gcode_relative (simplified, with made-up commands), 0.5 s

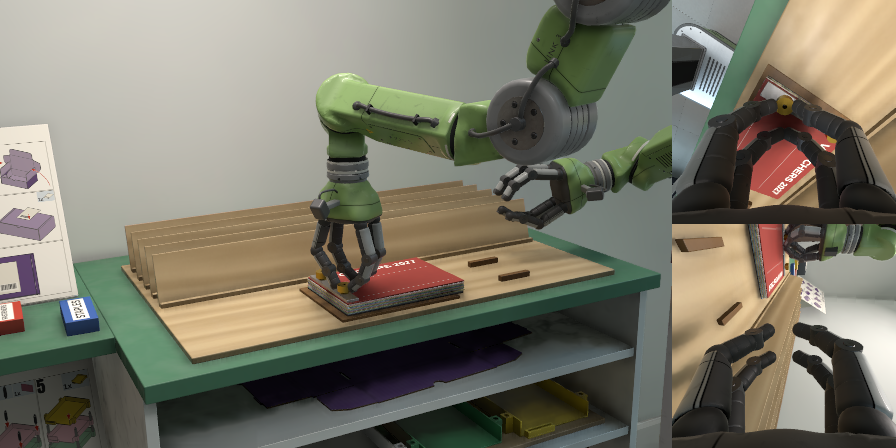R 445 -37 931, 26 94 -21, 1 22 98, 19, tips 18 -17 147, 18 17 147, -18 17 147, -18 -18 147. L 367 303 875, 0 0 -100, 85 53 0, 13, tips 18 15 146, 18 -14 146, -18 -4 146, -18 6 145. Base. Camera -649 799 1257, 88 -41 -25, -43 -90 -3

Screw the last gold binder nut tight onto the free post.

T1 G91 G1 X0.0 Y0.0 Z0.0 A0.0 B0.0 C0.0 S19.0
T2 G91 G1 X-17.4 Y2.0 Z0.4 A-0.1 B-0.1 C-61.7 S0.0
